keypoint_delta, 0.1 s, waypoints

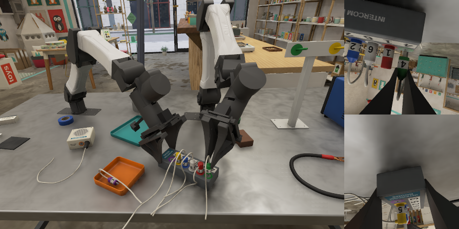R -35 357 441, 48 81 -35, 59 0 81, 60. L 78 317 353, -54 53 -65, 77 1 -63, 13. Camera 1188, -2 46 89, 100 4 0

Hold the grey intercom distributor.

R500500500506500508494500492 L500501500492500506507500493
